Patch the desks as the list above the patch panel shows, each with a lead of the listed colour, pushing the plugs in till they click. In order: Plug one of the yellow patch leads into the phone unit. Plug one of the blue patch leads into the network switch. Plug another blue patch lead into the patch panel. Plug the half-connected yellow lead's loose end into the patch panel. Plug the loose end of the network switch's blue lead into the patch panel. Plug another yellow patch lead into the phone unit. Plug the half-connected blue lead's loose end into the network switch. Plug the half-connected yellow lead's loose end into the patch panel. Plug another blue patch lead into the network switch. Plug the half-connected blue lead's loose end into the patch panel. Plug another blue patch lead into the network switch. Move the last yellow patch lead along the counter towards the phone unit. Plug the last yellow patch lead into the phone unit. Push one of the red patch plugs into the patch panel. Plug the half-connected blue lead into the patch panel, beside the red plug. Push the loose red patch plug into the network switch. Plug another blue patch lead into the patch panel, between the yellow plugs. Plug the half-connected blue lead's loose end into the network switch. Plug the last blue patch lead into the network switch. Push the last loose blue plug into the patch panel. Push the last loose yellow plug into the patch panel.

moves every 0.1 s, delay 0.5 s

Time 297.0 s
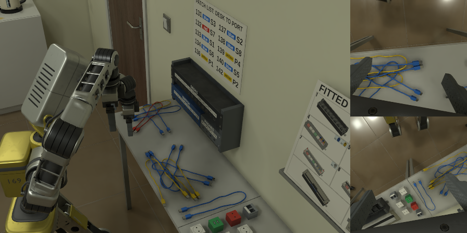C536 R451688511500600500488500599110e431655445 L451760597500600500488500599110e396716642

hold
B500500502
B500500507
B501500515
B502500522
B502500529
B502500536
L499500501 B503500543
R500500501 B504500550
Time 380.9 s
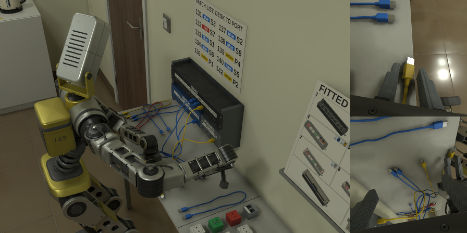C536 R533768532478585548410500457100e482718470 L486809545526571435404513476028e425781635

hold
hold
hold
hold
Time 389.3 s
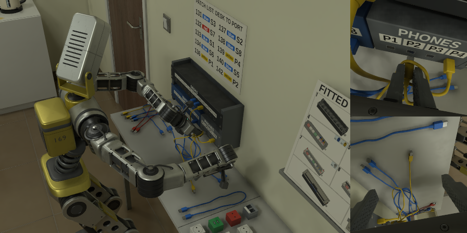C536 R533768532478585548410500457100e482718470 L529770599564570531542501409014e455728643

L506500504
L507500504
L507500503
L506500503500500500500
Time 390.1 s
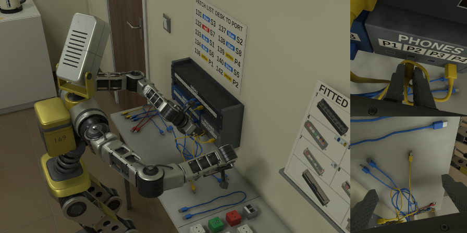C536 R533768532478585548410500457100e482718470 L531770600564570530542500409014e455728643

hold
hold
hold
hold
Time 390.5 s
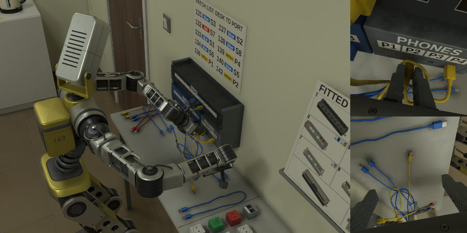C536 R532768532478585548410500457100e482718470 L531770600563571530543501410014e455728643

L501502501
L499502500
L498501499
L498500499
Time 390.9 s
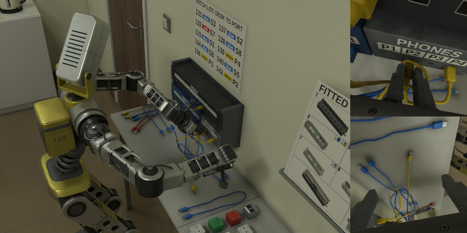C536 R532768532478585548410500457100e482718470 L532769600564571531543501410014e456728643

L500499500
L503499502
L505500503
L505500503
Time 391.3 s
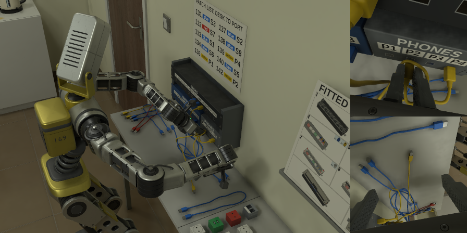C536 R533769532478585548410500457100e482718470 L532770600564570531542501409014e455728643

hold
hold
L505500503
L506500503
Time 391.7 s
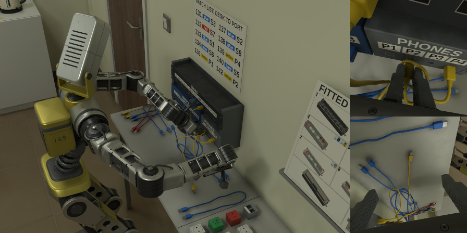C536 R533768532478585548410500457100e482718470 L532769600564571530542500409014e455728643

L506500503
L506500503
hold
hold
L507500504
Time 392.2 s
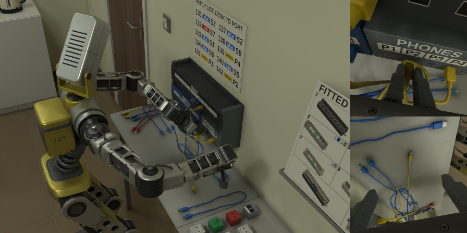C536 R532768532478585548410500457100e482718470 L532769600564571530542501409014e455728643

L509500505
L511500506
L513500506
L514500507
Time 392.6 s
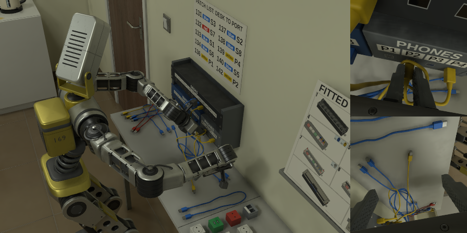C536 R532768532478585548410500457100e482718470 L532769601563571530543501410014e456728642

L514500507
L512500506
L511500506
L508500504
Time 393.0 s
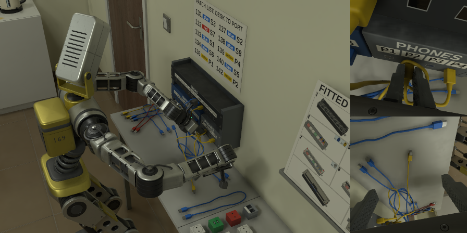C536 R532768532478585548410500457100e482718470 L533769601563572530543501410014e456728642

L505500503
hold
L505500503
hold
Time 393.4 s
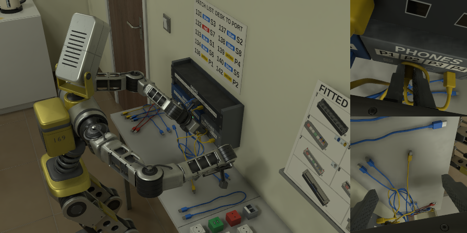C536 R532768532478585548410501457100e482718470 L534769601562572530543501410014e456727642

hold
L501501500500500500500
hold
hold
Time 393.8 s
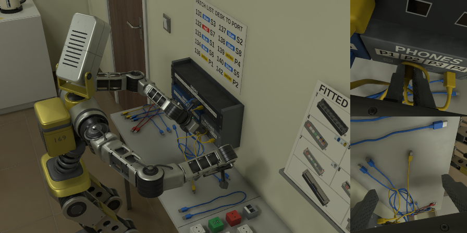C536 R533768532478585548410500457100e482718470 L534769601563572530543501410014e456728642

hold
L500500500
hold
hold
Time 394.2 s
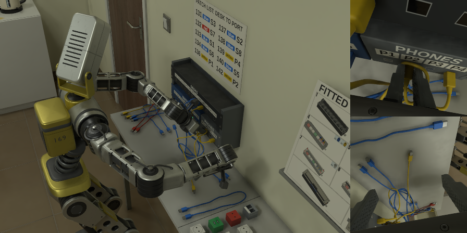C536 R533768532478585548410500457100e482718470 L534769601563572530543501410014e456728642

hold
L500500500500500500510
L500500500500500500507
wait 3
L503500501
L504499502500500499500
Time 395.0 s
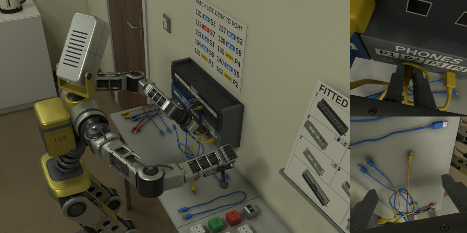C536 R533768532478585548410500457100e482718470 L534769601563571530543501410023e456728642

hold
hold
hold
hold
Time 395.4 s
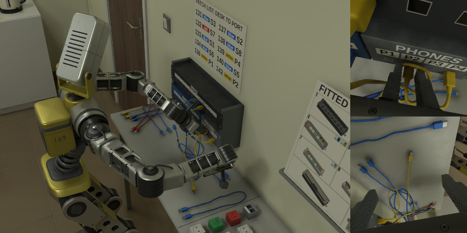C536 R533768532478585548410500457100e482718470 L534769601563571530543501410021e456728642

hold
hold
hold
L500498501
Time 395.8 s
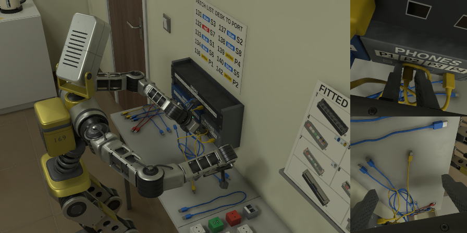C536 R533768532478585548410500457100e482718470 L534769601564571530543500410021e456728642

L499496500
L498495500
L497495499
L496495499
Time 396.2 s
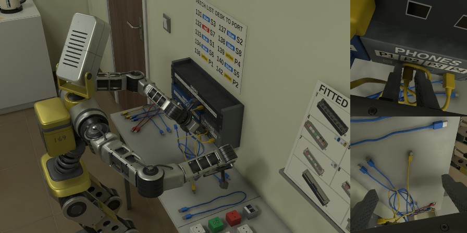C536 R533768532478585548410500457100e482718470 L534769601564571530543500410021e456728642

L497495499
L497496498
L497496498
L496495498
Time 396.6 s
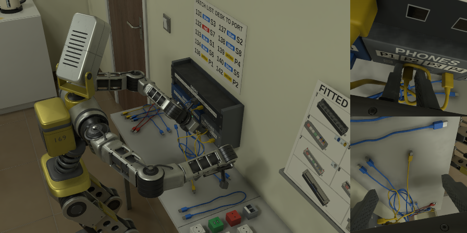C536 R533768532478585548410500457100e482718470 L534768601564571530543500410021e456727643

L497495499
L497496498
L497496498
L497495498
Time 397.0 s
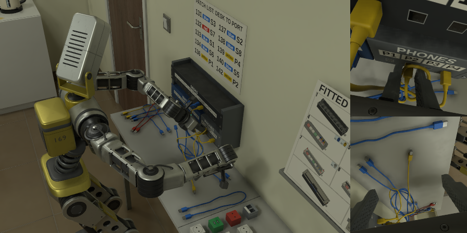C536 R533768532478585548410500457100e482718470 L532766601564571530543500410021e456726643

L497495499
L497495498
L497496498
L496496498
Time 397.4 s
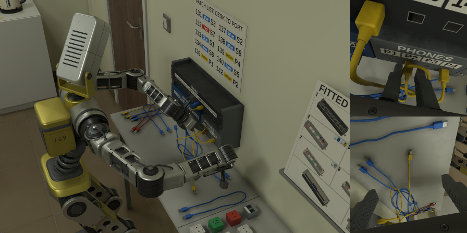C536 R533768532478585548410500457100e482718470 L531764600564571530543500410021e456725643

L496495499
L497495499
L497495498
L497495498
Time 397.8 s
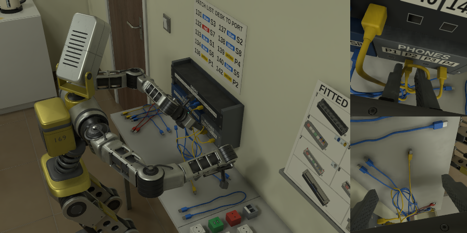C536 R533768532478585548410500457100e482718470 L529762599564571530543500410021e456724644

L497495498
L497495498
L497496498
hold
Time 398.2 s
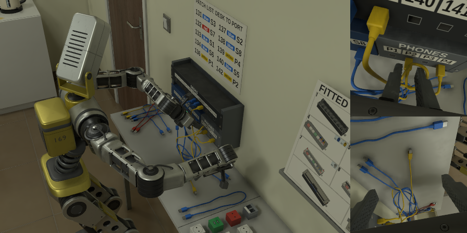C536 R533768532478585548410500457100e482718470 L528760599564571530543500410021e456723644

hold
hold
hold
hold
